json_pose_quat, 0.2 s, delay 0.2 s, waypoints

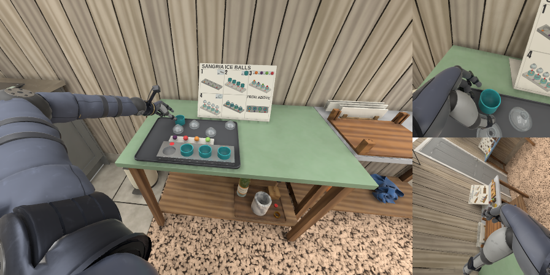R 422 -356 495, 89 45 7, 45 -85 -29, 96, tips 15 -12 123, 21 106 124, 4 106 125, -13 107 122, -28 104 102. L 597 579 80, 56 -41 -71, -59 -81 0, 43, tips 15 -7 125, 15 -87 126, 6 -44 74, -10 -40 66, -22 -39 59. Base. Head 34 41. Camera 121 47 515, 63 43 -65, 56 -83 0
{"right": {"position": [0.422, -0.356, 0.495], "rotation": [0.270, -0.679, -0.059, -0.680], "gripper": 0.096, "thumb": [0.015, -0.012, 0.123], "index": [0.021, 0.106, 0.124], "middle": [0.004, 0.106, 0.125], "ring": [-0.013, 0.107, 0.122], "little": [-0.028, 0.104, 0.102]}, "left": {"position": [0.597, 0.579, 0.080], "rotation": [0.117, 0.880, -0.288, 0.359], "gripper": 0.043, "thumb": [0.015, -0.007, 0.125], "index": [0.015, -0.087, 0.126], "middle": [0.006, -0.044, 0.074], "ring": [-0.010, -0.040, 0.066], "little": [-0.022, -0.039, 0.059]}, "base": [0.000, 0.000, 0.000], "head": [0.595, 0.710]}

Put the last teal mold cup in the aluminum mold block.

{"right": {"position": [0.421, -0.356, 0.495]}, "left": {"position": [0.598, 0.584, 0.080], "rotation": [0.116, 0.881, -0.286, 0.358], "little": [-0.021, -0.038, 0.059]}, "head": [0.585, 0.708]}
